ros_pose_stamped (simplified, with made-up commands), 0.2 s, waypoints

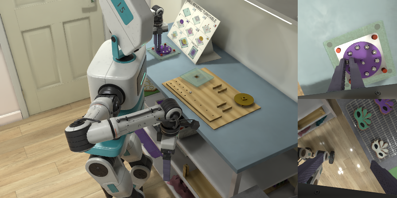R 323 -392 197, 0 0 -100, 0 -100 0, 128. L 94 732 36, 0 0 -100, 85 52 0, 11. Base. Camera 428 -1289 1194, -15 78 -61, 98 18 -2
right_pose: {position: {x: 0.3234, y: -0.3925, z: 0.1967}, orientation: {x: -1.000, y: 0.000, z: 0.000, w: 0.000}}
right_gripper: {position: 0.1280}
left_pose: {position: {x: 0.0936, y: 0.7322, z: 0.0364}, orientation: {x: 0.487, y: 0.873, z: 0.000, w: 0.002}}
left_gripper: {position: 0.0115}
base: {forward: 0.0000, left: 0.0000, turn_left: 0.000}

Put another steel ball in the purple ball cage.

left_pose: {position: {x: 0.0937, y: 0.7321, z: 0.0364}, orientation: {x: 0.487, y: 0.873, z: 0.000, w: 0.002}}
left_gripper: {position: 0.0265}
base: {forward: -0.0001, left: 0.0000, turn_left: 0.000}
